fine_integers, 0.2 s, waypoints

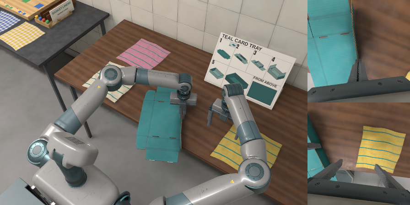R 657 -291 146, -1 0 -100, 0 -100 0, 128. L 691 -52 38, 0 0 -100, 47 -88 0, 2. Base. Camera -120 -497 1257, 51 39 -77, 58 -81 -4
65721,-29055,14590,31404,-3,-82,12800,69102,-5207,3759,30484,7579,-47,223,0,0,0

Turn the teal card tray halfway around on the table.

65721,-29075,14557,31409,-7,-84,12800,69323,-4305,3754,29627,10469,-56,348,-16,0,1
